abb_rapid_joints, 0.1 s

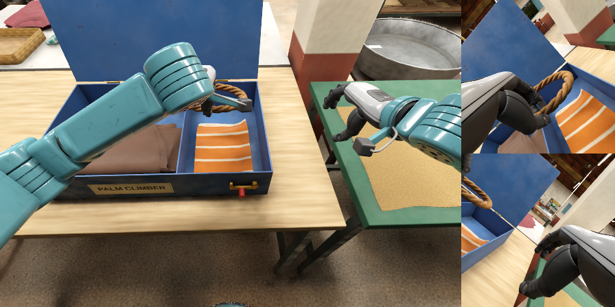R joints 39 57 -34 136 27 -71 56, 498 -220 212, 36 13 -92, 93 8 37, 60, tips 15 9 124, 21 84 125, 4 84 125. L joints 66 17 -59 112 17 -102 63, 538 50 214, 22 0 -98, -98 -1 -22, 10, tips 16 -34 123, 22 -58 125, 4 -58 125. Torso joints 300. Base. Head 0 52. Camera 146 0 548, 61 0 -79, 0 -100 0
T_ROB_R: MoveAbsJ [39.3,57.1,-33.9,135.9,27.4,-71.0,55.9], vmax, fine, tool0;
T_ROB_R: g_MoveTo 60.2;
T_ROB_R: Set_thumb [15.0,9.1,124.1];
T_ROB_R: Set_index [21.1,84.1,125.2];
T_ROB_R: Set_middle [4.1,84.5,125.4];
T_ROB_L: MoveAbsJ [66.5,17.3,-59.1,112.2,16.8,-102.0,63.2], vmax, fine, tool0;
T_ROB_L: g_MoveTo 9.8;
T_ROB_L: Set_thumb [15.6,-33.6,123.3];
T_ROB_L: Set_index [21.8,-58.5,124.8];
T_ROB_L: Set_middle [3.8,-58.5,124.6];
Set_torso [300.0];
Set_base [0.0,0.0,0.0];
Set_head [0.0,52.1];

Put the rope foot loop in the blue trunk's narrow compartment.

T_ROB_R: g_MoveTo 60.3;
T_ROB_R: Set_thumb [15.0,9.1,124.2];
T_ROB_R: Set_middle [4.2,84.7,125.4];
T_ROB_L: MoveAbsJ [65.7,16.7,-61.7,110.0,15.0,-99.2,64.9], vmax, fine, tool0;
T_ROB_L: g_MoveTo 0.5;
T_ROB_L: Set_thumb [16.2,-50.6,117.3];
T_ROB_L: Set_index [20.0,-44.9,119.1];
T_ROB_L: Set_middle [4.7,-50.5,120.8];
